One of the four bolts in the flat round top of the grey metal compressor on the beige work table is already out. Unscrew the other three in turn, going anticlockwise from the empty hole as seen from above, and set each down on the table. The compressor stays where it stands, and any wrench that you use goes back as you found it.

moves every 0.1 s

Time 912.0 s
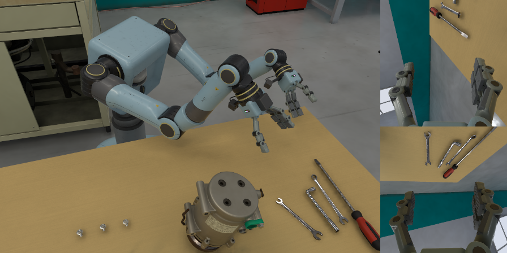C541 R560647408558574465567481571090e487670452 L604667471539542418482591538091e530695550

L497480516
L499489509
hold
hold
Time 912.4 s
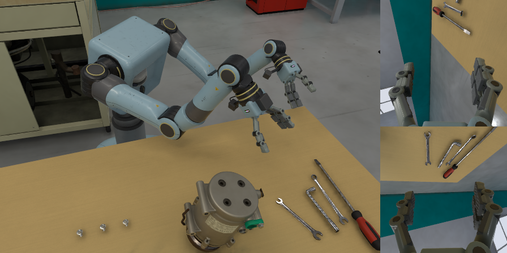C541 R560647408558574465567481571090e487670452 L603661476539542418482591538091e532694552

hold
L499499500
hold
hold
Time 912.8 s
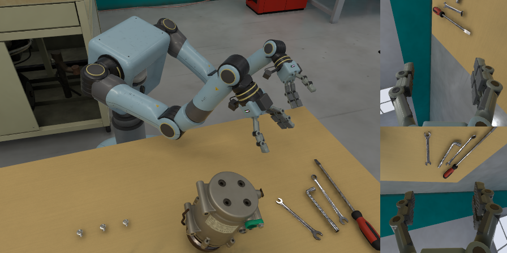C541 R560647408558574465567481571090e487670452 L603661475539542418482591538091e532694552

hold
hold
hold
hold
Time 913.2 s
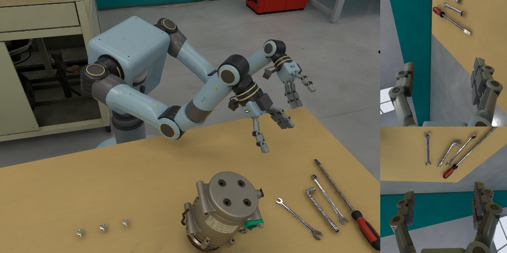C541 R560647408558574465567481571090e487670452 L603661475539542418482591538091e532694552

done
